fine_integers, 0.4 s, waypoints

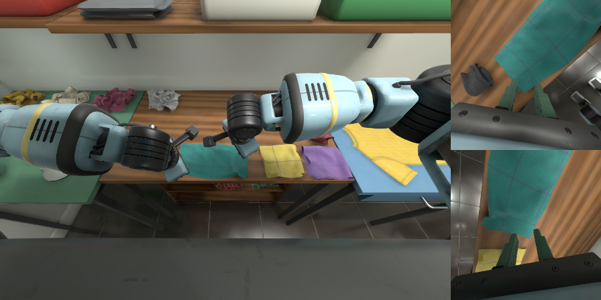R 499 -41 868, 34 -2 -94, 80 53 28, 30. L 443 141 861, 42 -1 -91, -79 -49 -36, 32. Base. Head 0 54. Camera 197 0 1271, 58 0 -81, 0 -100 0
49917,-4125,86821,13749,24585,2189,3034,44287,14057,86084,-24833,14523,-5500,3176,0,0,0,16,9491

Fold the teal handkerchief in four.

51979,-2756,86973,10823,27162,1406,3734,44764,12176,86140,-27074,11509,-5324,3775,-2,2,0,6,9482
